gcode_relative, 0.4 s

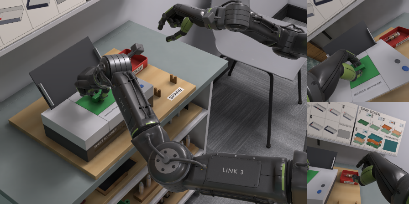R 535 -265 232, 62 18 -76, 73 -47 49, 15, tips 15 26 124, 15 68 126, 7 43 74, -10 40 66, -21 39 59. L 659 -50 123, 3 -18 -98, -94 33 -9, 9, tips 15 -36 124, 23 -60 125, 6 -60 125, -10 -44 56, -22 -42 51. Base. Camera 172 812 952, 26 -71 -66, -94 -35 0

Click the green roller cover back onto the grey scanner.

T1 G91 G1 X0.8 Y-0.3 Z-0.5 A0.0 B0.0 C0.0 S14.8
T2 G91 G1 X0.0 Y-0.2 Z9.2 A0.0 B0.0 C0.0 S0.0
